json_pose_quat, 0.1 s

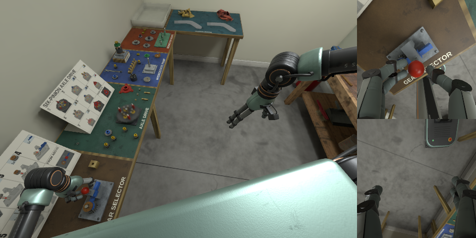R 367 -365 397, 0 0 -100, 0 100 0, 126, tips 0 -75 146, 12 74 147, -12 74 147. L 324 363 157, -1 0 -100, 45 -89 0, 34, tips 0 27 145, 12 -25 146, -12 -25 146. Base. Camera 121 -18 884, 54 -14 -83, -25 -97 0
{"right": {"position": [0.367, -0.365, 0.397], "rotation": [0.001, 0.000, -1.000, -0.001], "gripper": 0.126, "thumb": [0.000, -0.075, 0.146], "index": [0.012, 0.074, 0.147], "middle": [-0.012, 0.074, 0.147]}, "left": {"position": [0.324, 0.363, 0.157], "rotation": [0.000, -0.973, -0.229, 0.003], "gripper": 0.034, "thumb": [0.000, 0.027, 0.145], "index": [0.012, -0.025, 0.146], "middle": [-0.012, -0.025, 0.146]}, "base": [0.000, 0.000, 0.000]}

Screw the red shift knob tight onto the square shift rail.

{"left": {"position": [0.325, 0.364, 0.158], "rotation": [0.002, -0.895, -0.447, 0.000], "gripper": 0.026, "thumb": [0.000, 0.021, 0.145], "index": [0.012, -0.019, 0.146], "middle": [-0.012, -0.019, 0.146]}}
